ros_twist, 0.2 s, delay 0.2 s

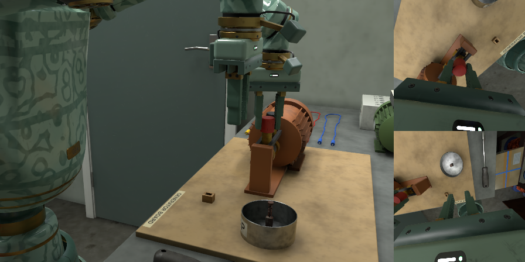R 493 -107 230, 1 0 -100, -25 -97 -1, 26. L 554 92 162, -1 0 -100, -98 -18 1, 29. Base. Camera 507 -705 383, -13 95 -29, 99 14 1

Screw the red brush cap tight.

right_twist: {linear: {x: 0.000, y: 0.000, z: 0.000}, angular: {x: 0.00, y: 0.00, z: 0.00}}
right_gripper: {position: 0.026}
left_twist: {linear: {x: 0.005, y: 0.001, z: 0.000}, angular: {x: -0.04, y: -0.01, z: -1.95}}
left_gripper: {position: 0.000}
cmd_vel: {linear: {x: 0.000, y: 0.000}, angular: {z: 0.00}}
